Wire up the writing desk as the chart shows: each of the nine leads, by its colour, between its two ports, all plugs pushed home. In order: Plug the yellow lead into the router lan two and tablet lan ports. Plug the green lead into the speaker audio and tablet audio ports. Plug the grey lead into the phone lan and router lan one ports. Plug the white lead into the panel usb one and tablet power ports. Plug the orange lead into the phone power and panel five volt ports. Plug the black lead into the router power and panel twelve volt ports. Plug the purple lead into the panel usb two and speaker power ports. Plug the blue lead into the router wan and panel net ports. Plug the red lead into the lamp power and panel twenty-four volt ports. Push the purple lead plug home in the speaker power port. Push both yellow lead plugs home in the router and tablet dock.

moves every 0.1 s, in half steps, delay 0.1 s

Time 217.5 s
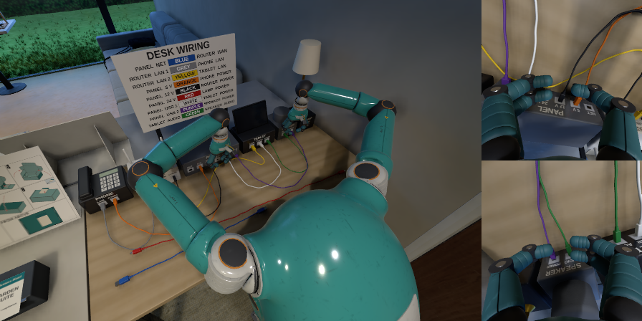C546 R561666455497600505402498482023t500479630i512519630m488519631e630617421 L474666401493600502432496427025t500522629i512480631m488479630e430616343

R471500454500530500500 L435498421498468501500e450496417
R473500453498530501500 L437500423498468501500e455494413
R473502453498530501500 L439502426497470500500e463494414
R471498454500530500500 L447498435499474498500
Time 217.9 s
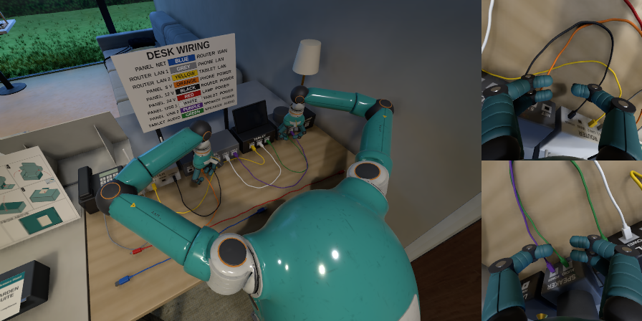C546 R555667444499600505400498506023t500479630i512519630m488519631e627616422 L460666383492600500452496413025t500522629i512480631m488479630e418615325

R477502457499524498500 L456502448497480500500
R480498468500518500500 L466500460498486501500
R488500481 L483500478
L495500494500498500500
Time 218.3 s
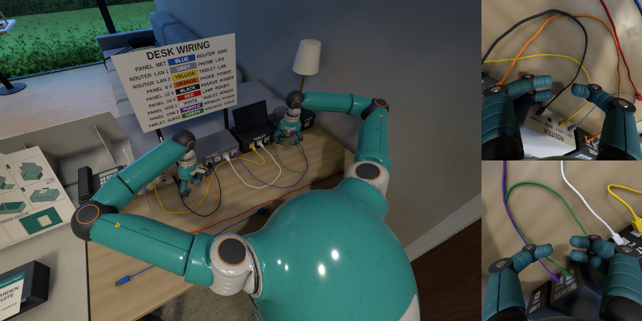C546 R550666435500600506403498524023t500479630i512519630m488519631e623616424 L450666371493600498466496406025t500522629i512480631m488479630e414613310

hold
hold
hold
B497504500
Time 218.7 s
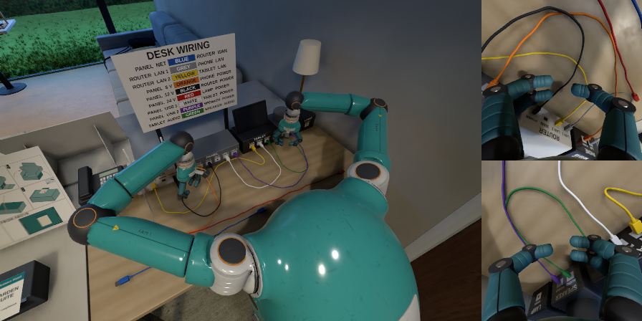C546 R549666434500600505403498525023t500479630i512519630m488519631e623616424 L450666371493600498467496406025t500522629i512480631m488479630e413613308

B492510500
R500498497500502500500 B487517500
B483523500
R498498497500500500500 B479528500
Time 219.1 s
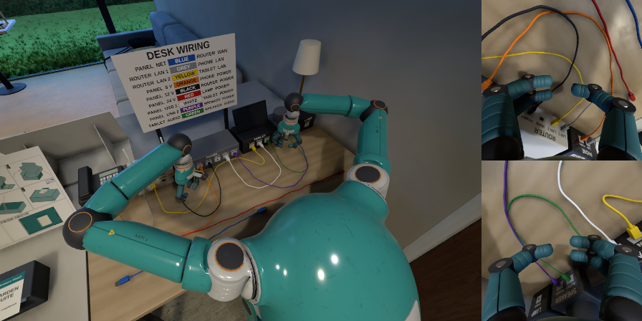C546 R547667430500600505403498525023t500479630i512519630m488519631e621616419 L448666366493600498467495406025t500522629i512480631m488479630e412613304

R499500498 B477531500
B475533500
B475534500
B476533500
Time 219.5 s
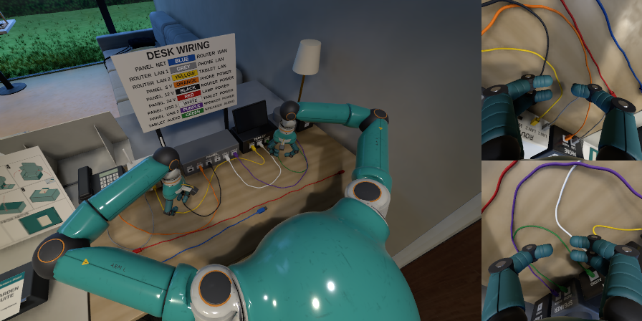C546 R541666415500600505403498525023t500479630i512519630m488519631e615616404 L441666351493600498467496406025t500522629i512480631m488479630e405613289

B478530500
B481526500
B484521500
B489514500
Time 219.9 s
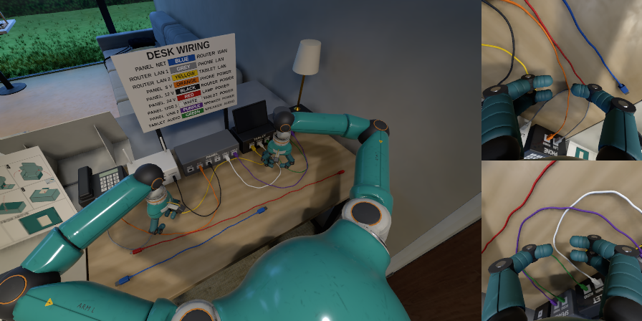C546 R534666399500600505403498525023t500479630i512519630m488519631e608616389 L435666336493600498467496406025t500522629i512480631m488479630e398613274

B494507500
hold
hold
hold
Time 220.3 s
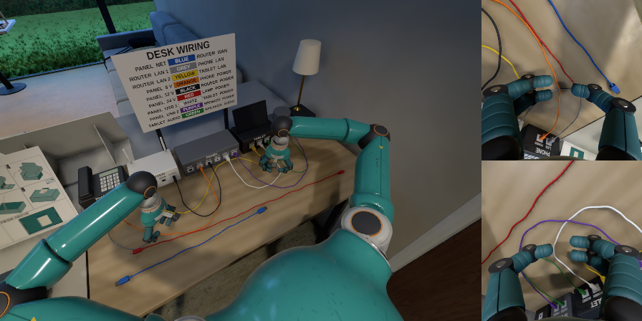C546 R532666395500600505403498525023t500479630i512519630m488519631e606616384 L433666331493600498467496406025t500522629i512480631m488479630e396613269

hold
hold
R493500485500510500500 L489500486500490500500t500499500i500501500m500501500
R484500467500520500500 L475500471500478497500t500497499i500503499m500502499
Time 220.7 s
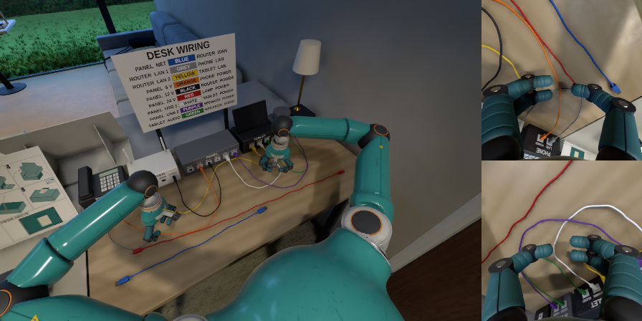C546 R532666395500600505403498525023t500479630i512519630m488519631e606616385 L433666331493600498467496406025t500522629i512480631m488479630e397613269

R477498452497528500500 L464500457502470496500t500499500i500501500m500501500
R474500444497534500500 L458500449500466497500
R473500443497536500500 L458500446500464497500
R473500443497536500500 L456500448502462499500
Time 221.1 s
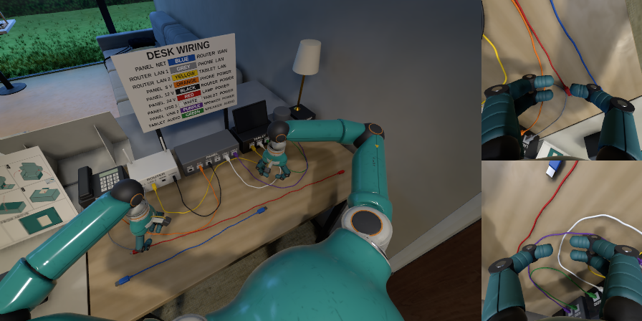C546 R528666386500600504410499544023t500479630i512519630m488519631e602617386 L426666323495600497487497401022t500520629i512481630m488481630e395612257

R473500443498536501500 L456500448503464498500
R474500441498536501500 L456502448502464496500
R476506443498536501500 L458508449500464497500
R475514446498536501500e461500508 L459516451502462499500
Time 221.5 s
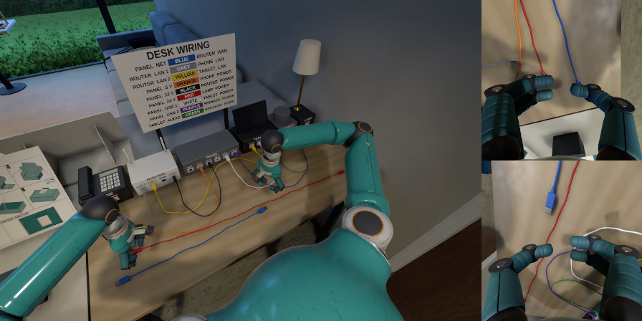C546 R522666373501600503425499566023t500479630i512519630m488519631e594616389 L416667311498600498515499401022t500520629i512481630m488480630e396610240

R476526450497536502500e465504507 L463530456502464499500
R481534456496534501500e468512507 L468538462502466499500
R484532467497526500500e472510507 L475536471502474499500
R489526476498516501500e481508505 L484528480502484499500
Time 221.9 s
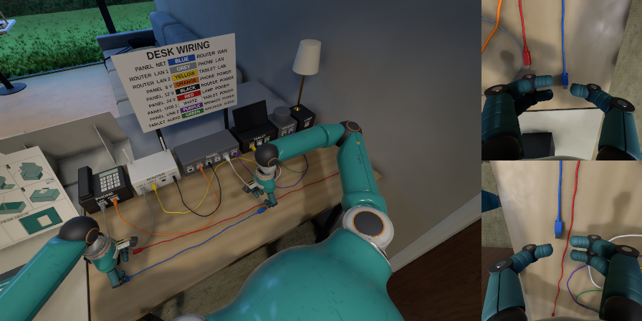C546 R517671362500600501445500584023t500479630i512519630m488519631e586617390 L408673302500600499541499409022t500520629i512481630m488480630e400608228

R495512487e491504502 L493516491503492500500
R499504496500502500500e499504498
L500500500
hold
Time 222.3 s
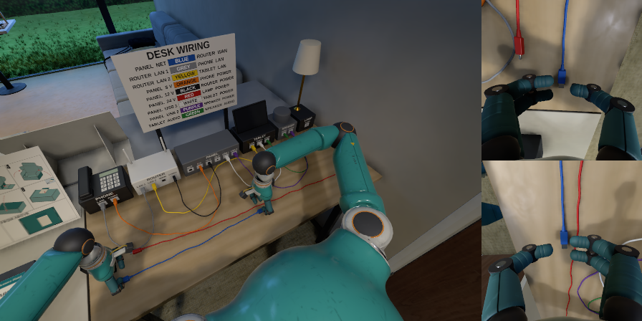C546 R516675359500600500452500588023t500479630i512519630m488519631e583619391 L406676299500600501548501412022t500520629i512481630m488480630e402608224

hold
hold
R498516504 L502516499
R497534505 L502536499
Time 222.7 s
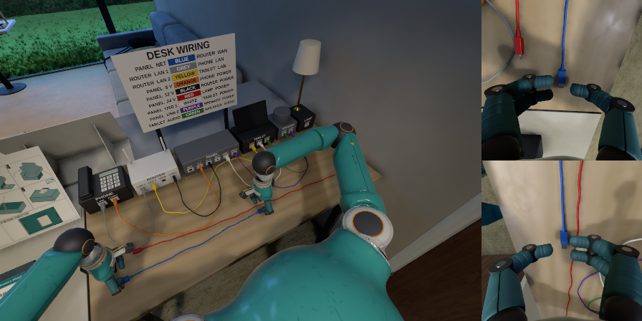C546 R516675359500600500452500588023t500479630i512519630m488519631e583619391 L406677299500600501548500412022t500520629i512481630m488480630e402608224

R497546505 L501546502497500500500
R498546504 L501544502
R500538503 L500536500
R500526500 L502526499
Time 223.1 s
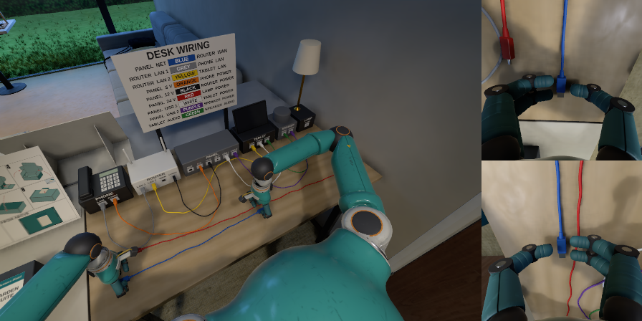C546 R515684360501600500452500588023t500479630i512519630m488519631e582624391 L407685299500600499548499412022t500520629i512481630m488480630e400609226

R502514499 L500514500
L500504500
hold
hold
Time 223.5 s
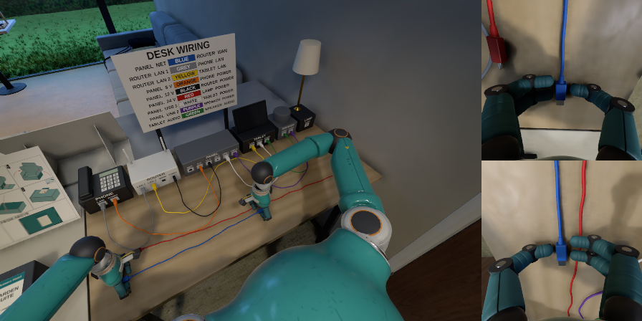C546 R515687360500600500452500588023t500479630i512519630m488519631e582626391 L407689299500600499548499412022t500520629i512481630m488480630e400610227

hold
hold
L498500501
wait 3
Rt500505500i500496501m500495500 Lt500496500i500505500m500505500
hold
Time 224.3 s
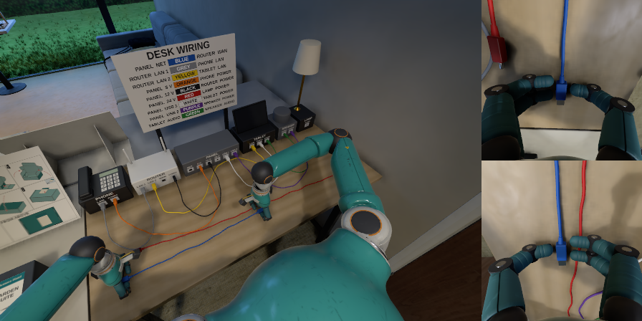C546 R515687360500600500452500588023t500479630i512519630m488519631e582626391 L407689299500600499548499412022t500520629i512481630m488480630e400610227

Ri500495500m500495500 L500498500t500496500
Rt500503500i500495500m500495500 Lt500497500i500505500m500505500
Rt500503500i500495500m500495500 Lt500497500i500505500m500505500
Rt500501500i500495500m500498500 Lt500499500i500505500
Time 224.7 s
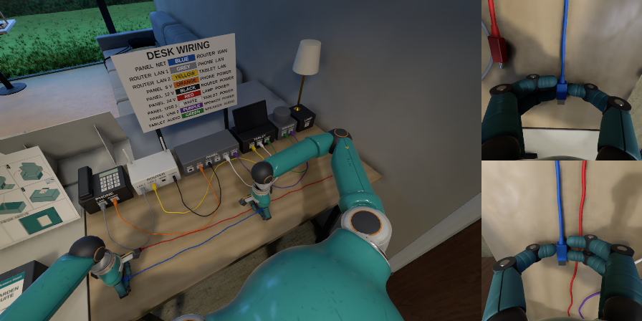C546 R515687360500600500452500588013t500484630i512514631m488514631e582626391 L407689299500600499548499412014t500516629i512486630m488485630e400610227

Rt500498500i500495500m500500499 Lt500499498i500502499m500501499
R500500500t500502498i500498498m500497498 Lt500493495i500505496m500505496
Rt500509495i500494496m500492496 Lt500487491i500509493m500509494
Rt500512493i500493495m500491495 Lt500486491i500510493m500510494
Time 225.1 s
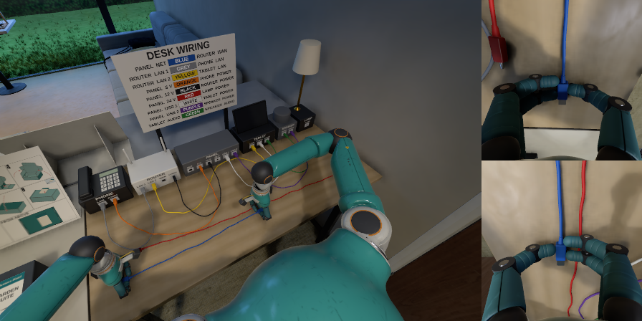C546 R515687360500600500452500588011t500483630i512510631m488513631e582626391 L407688299500600499548499412011t500516629i512488630m488488630e400610227

Rm500492496 Li500512494m500511495
Rt500511494m500491496 Lt500486493
Ri500493496
Ri500492496m500490495 Lt500486492
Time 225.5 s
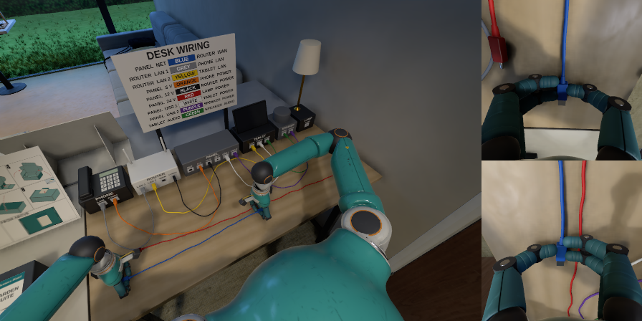C546 R515687360500600500452500588008t500486629i512510630m488512630e582626391 L407689299500600499548499412009t500515628i512488630m488488630e400610227

Rm500489495
Rt500511493
R500492500t500512493m500489494 L501492502
R500478500i500491495 L501476502
R498462504500492500500t500512492 L505458506500508500500
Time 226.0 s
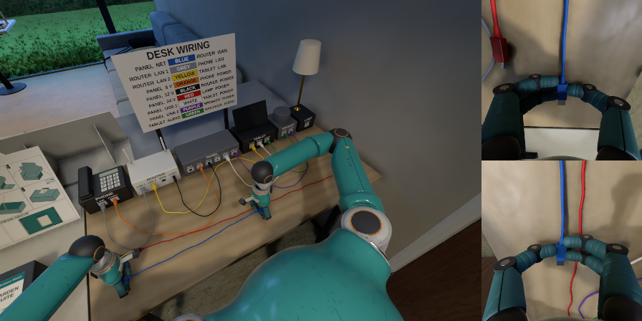C546 R515686360500600500452500588008t500486629i512510630m488512631e582626391 L407687299500600499548499412009t500514629i512488631m488488630e400610227

R495450509500480500500m500488493 L512442516500518500500
R491444515498472501500t500513492 L521434527500528500500
R489444519500470500500 L527430535500532500500
R488444520500468500500 L532432541500534500500
